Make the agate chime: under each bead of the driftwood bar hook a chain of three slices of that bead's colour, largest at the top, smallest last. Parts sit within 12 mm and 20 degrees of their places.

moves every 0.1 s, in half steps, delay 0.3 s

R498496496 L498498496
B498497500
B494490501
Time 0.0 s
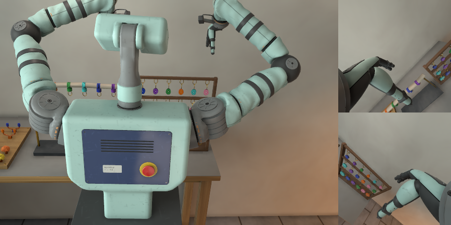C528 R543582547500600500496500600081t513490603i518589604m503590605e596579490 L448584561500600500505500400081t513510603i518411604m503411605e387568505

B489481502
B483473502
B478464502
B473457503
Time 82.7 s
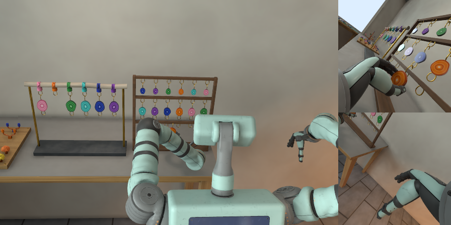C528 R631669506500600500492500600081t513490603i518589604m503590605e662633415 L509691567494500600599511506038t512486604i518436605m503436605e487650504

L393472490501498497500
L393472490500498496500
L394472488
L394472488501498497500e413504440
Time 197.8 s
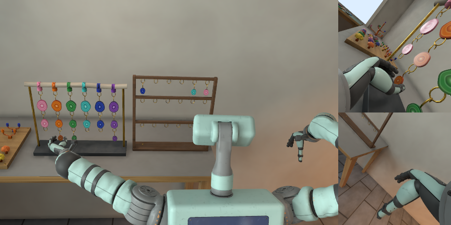C528 R631669506500600500492500600081t513490603i518589604m503590605e662633415 L380707567493500600600500507031t513482604i518438606m503439605e423668468

L527486469
L545478478
L565468488
L587462495
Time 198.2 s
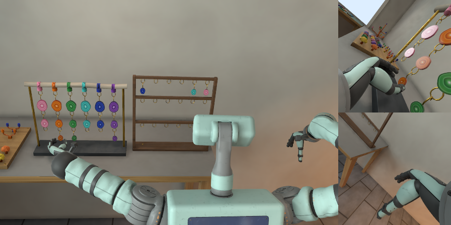C528 R631669506500600500492500600081t513490603i518589604m503590605e662633415 L382706561492500600600500508031t513483604i518438606m503439605e421665464

L597458502
L599454507
L601454506
L601456506
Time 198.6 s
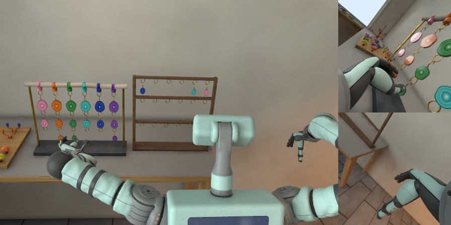C528 R631669506500600500492500600081t513490603i518589604m503590605e662633415 L398700559492500600600500508031t513483604i518438606m503439605e420661459

L600456509e518486531
L600456509e521486539
L599456507e525488541
L599456507e529486546
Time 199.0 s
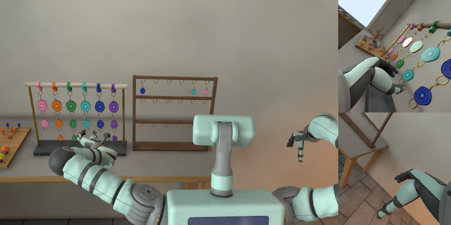C528 R631669506500600500492500600081t513490603i518589604m503590605e662633415 L420691561492500600600500508031t513483604i518438606m503439605e421658461

L599456507
L598456505
L598458505
L597456506
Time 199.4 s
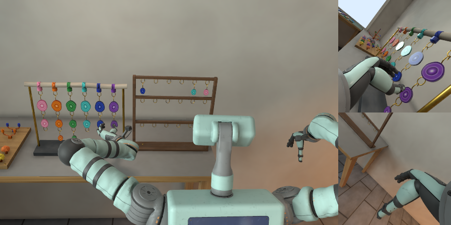C528 R631669506500600500492500600081t513490603i518589604m503590605e662633415 L442682563492500600600500508031t513483604i518438606m503439605e426655469

L597456506
L598456505e560484553
L598456505
L598458505
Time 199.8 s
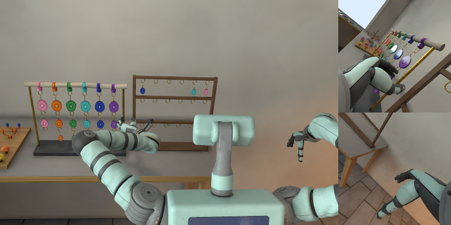C528 R631669506500600500492500600081t513490603i518589604m503590605e662633415 L464673564492500600600500508031t513483604i518438606m503439605e435653480

L597458506
L596456504
L597458503e588464530
L597458503e600440513
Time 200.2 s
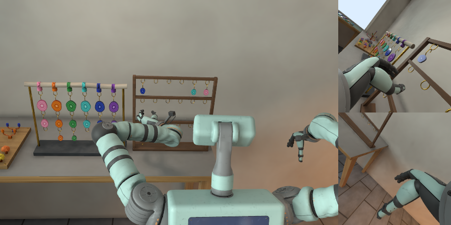C528 R631669506500600500492500600081t513490603i518589604m503590605e662633415 L486664566492500600600500508031t513483604i518438606m503439605e449650491

L597456502e606436502
L595456502e603458501
L590458507e590482502
L583462510
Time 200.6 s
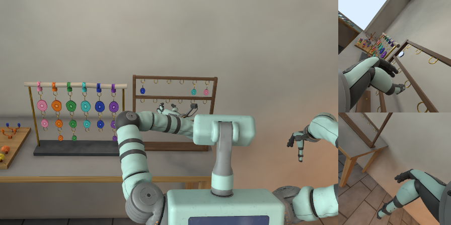C528 R631669506500600500492500600081t513490603i518589604m503590605e662633414 L508655568492500600600500508031t513483604i518438606m503439605e469641497

L569468513
L552474515
L533482517
L516488519
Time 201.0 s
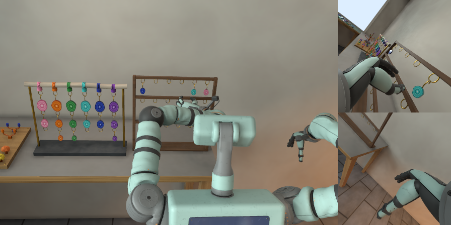C528 R631669506500600500492500600081t513490603i518589604m503590605e662633415 L528646570492500600600500508031t513483604i518438606m503439605e490635497

L505494520
L498496519
L497496517
L495496513
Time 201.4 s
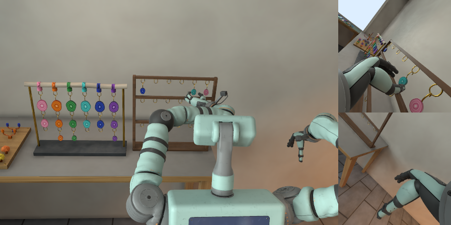C528 R631669506500600500492500600081t513490603i518589604m503590605e662633415 L535643575492500600600500508031t513483604i518438606m503439605e499638498

L496498511
L497498508
L497498504
hold
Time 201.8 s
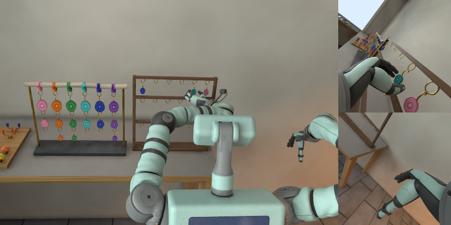C528 R631669506500600500492500600081t513490603i518589604m503590605e662633415 L535643579492500600600500508031t513483604i518438606m503439605e501640499

hold
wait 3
L495498494
hold
L496496495
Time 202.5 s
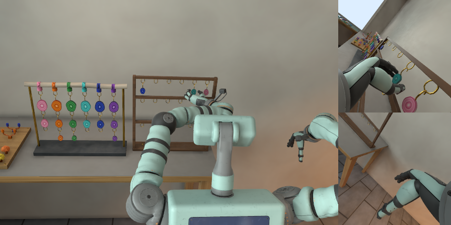C528 R631669506500600500492500600081t513490603i518589604m503590605e662633415 L535643581493500600600500507031t513483604i518438606m503439605e502641499

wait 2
L496498497499500498500t500497500i500504499m500502500
Lt500495500i500506499m500504500
Li500506500
Lt500496500m500504500
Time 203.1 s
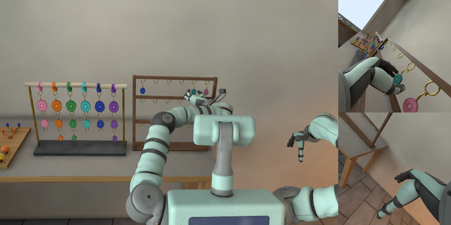C528 R631669506500600500492500600081t513490603i518589604m503590605e662633415 L535643580493500600600500507031t513483604i518438606m503439605e501641499

Lt500496500i500504500m500504500
L498496496t500496500i500505500m500504500
L498490496t500501500i500501500m500504500
L498484496m500504500
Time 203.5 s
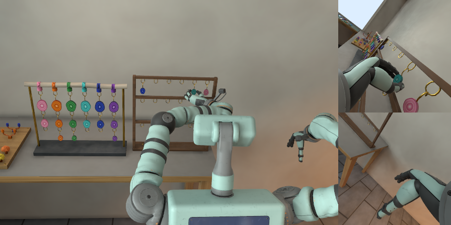C528 R631669506500600500492500600081t513490603i518589604m503590605e662633415 L535643580493500600600500507022t513478604i518444605m503443605e501641499

L496482493t500497499i500503499m501500500
L497484490t500491498i500506499m501500500
L497490486t501487497i499508498m500501499
L500494482
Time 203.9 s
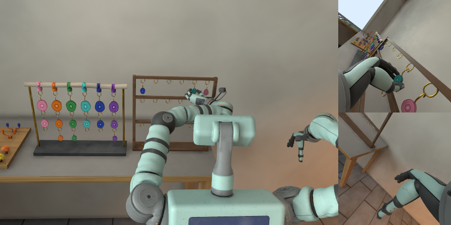C528 R631669506500600500492500600081t513490603i518589604m503590605e662633415 L535642580493500600600500507020t513479605i518446606m503447605e501640499

L500496478t501490498m500503499
L498496474
L492500470
L485506469
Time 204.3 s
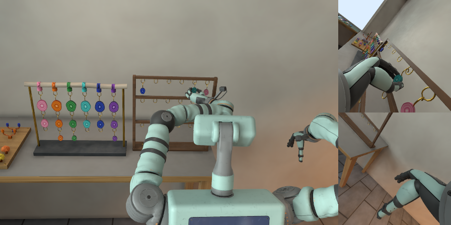C528 R631669506500600500492500600081t513490603i518589604m503590605e662633415 L535640578493500600600500507017t513476604i518447606m503446605e500639499

L469514473
L451522477t502488496i500509497m500503498
L430532481t502487496i500510497m500504498
L414540484t502486496
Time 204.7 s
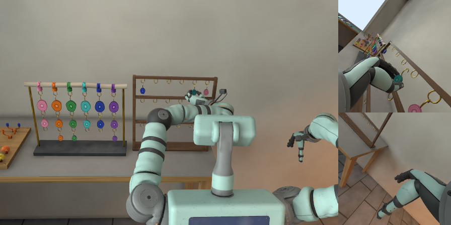C528 R631669506500600500492500600081t513490603i518589604m503590605e662633415 L534641572493500600600500507017t512476605i517447606m503447605e496636498

L407544488
L408544490
L409544491
L409544491
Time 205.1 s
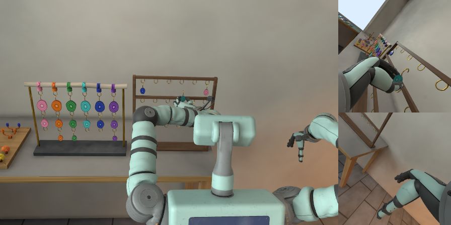C528 R631669506500600500492500600081t513490603i518589604m503590605e662633415 L519649568493500600600500507016t513476604i518447606m503447605e482635497

L409544491
L409544491
L409544491
L409544491
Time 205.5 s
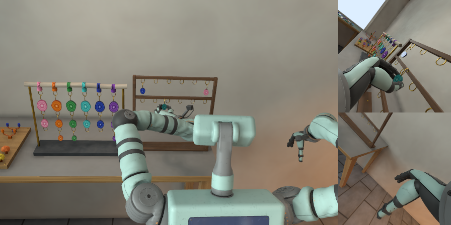C528 R631669506500600500492500600081t513490603i518589604m503590605e662633415 L499659567493500600600500507016t513476604i518447606m503447605e465639495

L408544490
L408544490
L409544491e451514464
L411544490
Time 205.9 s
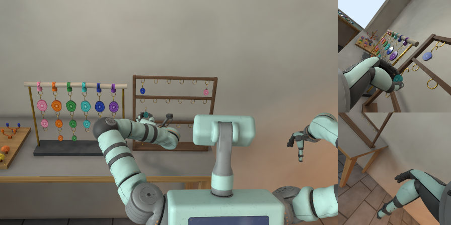C528 R631669506500600500492500600081t513490603i518589604m503590605e662633415 L479670566493500600600500507016t513476604i518447606m503447605e449645489

L411544490
L409544491
L409544491
L411544490
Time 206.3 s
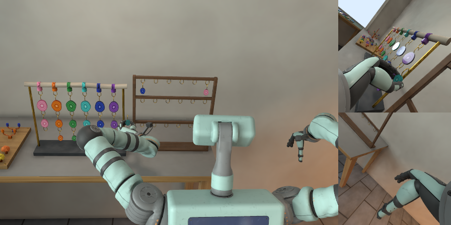C528 R631669506500600500492500600081t513490603i518589604m503590605e662633415 L459680564493500600600500507016t513476604i518447606m503447605e437649481

L411544490e480514477
L411544490e478520477
L418538496e478524482
L425536501e491524491
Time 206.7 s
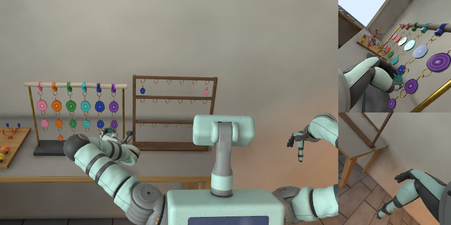C528 R631669506500600500492500600081t513490603i518589604m503590605e662633415 L439691563493500600600500507016t513476604i518447606m503447605e429654473

L440528505
L455518509
L473510513
L487502515
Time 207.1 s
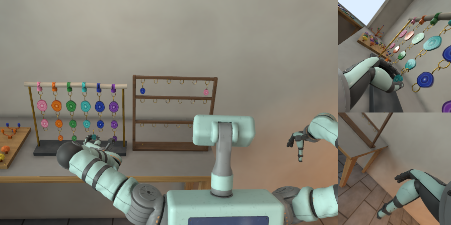C528 R631669506500600500492500600081t513490603i518589604m503590605e662633415 L420701562493500600600500507016t513476604i518447606m503447605e425658468

L495498509
hold
hold
hold
